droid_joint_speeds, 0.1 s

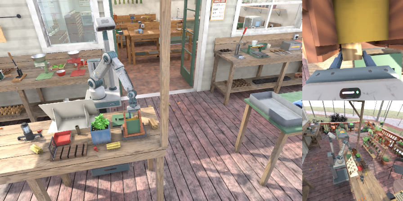R joints -44 36 -2 113 -27 22 68, 462 318 69, 27 0 -96, -1 -100 0, 62. Torso joints 592. Base. Camera 1790 224 1034, -85 16 -51, 20 98 -3

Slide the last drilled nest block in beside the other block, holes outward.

[-0.94, -0.12, -0.79, 0.42, -0.37, -0.44, 0.75, 0.44, 0.000, 0.000, 0.000, 0.00]
